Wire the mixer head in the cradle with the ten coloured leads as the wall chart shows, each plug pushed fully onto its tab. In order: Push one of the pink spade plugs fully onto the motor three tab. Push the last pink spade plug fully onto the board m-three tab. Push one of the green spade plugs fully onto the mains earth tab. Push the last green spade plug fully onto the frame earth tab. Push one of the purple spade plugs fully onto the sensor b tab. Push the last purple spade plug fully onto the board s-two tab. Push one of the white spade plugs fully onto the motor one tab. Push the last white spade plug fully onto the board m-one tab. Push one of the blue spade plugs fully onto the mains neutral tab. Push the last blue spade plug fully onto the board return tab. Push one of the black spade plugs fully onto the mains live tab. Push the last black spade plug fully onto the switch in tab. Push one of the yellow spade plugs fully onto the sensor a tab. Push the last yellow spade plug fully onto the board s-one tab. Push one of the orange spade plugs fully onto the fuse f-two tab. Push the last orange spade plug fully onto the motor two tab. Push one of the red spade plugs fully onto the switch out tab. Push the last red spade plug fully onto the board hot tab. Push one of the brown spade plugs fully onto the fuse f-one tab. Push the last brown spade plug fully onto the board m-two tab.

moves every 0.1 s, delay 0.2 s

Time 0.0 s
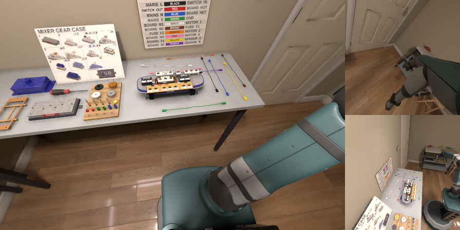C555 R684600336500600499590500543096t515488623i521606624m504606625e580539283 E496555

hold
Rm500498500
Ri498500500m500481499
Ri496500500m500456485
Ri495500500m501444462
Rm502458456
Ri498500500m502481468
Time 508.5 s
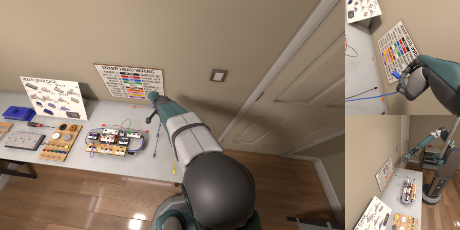C558 R483651362507596528450480584000t517539607i519551608m507545563e520556256 E582558

B452503452
R501500500 B457502458
R500500500 B463502463
B468502469
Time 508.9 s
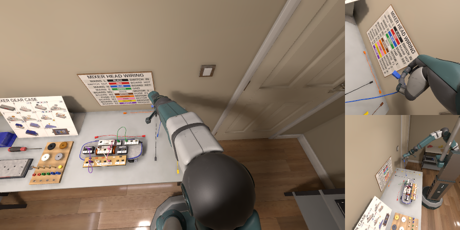C558 R482651362507596527450480584000t517539607i519551608m507545563e520556256 E582558

B473501475
B478501482
B484501487
R500500499 B490501491
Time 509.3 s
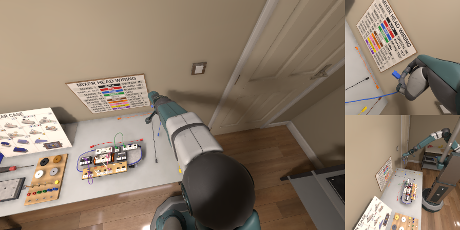C558 R482651362507596527450480584000t517539607i519551608m507545563e519556256 E582558

hold
B500501507
B500501521
R499499500 B500501538
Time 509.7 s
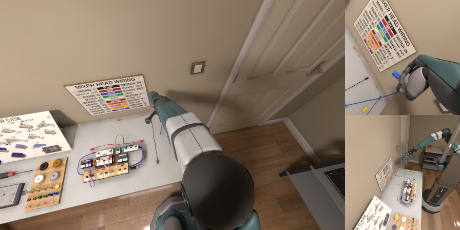C558 R482651362507596527450480584000t517539607i519551608m507545563e519556256 E582558

R497499499 B500501553
R498500499 B500501563
B500501567
B500501565
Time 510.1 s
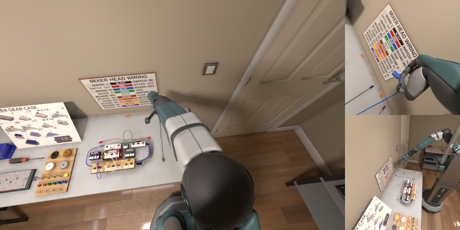C558 R481651362507596527450480584000t517539607i519551608m507545563e519556256 E582558

B499501558
B499501545
R500499500500500500500 B499501531
R501499500 B499501513
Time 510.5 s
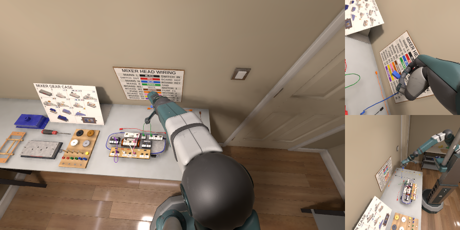C558 R482651362507596527450480584000t517539607i519551608m507545563e518556256 E582558

R502500500
hold
hold
hold
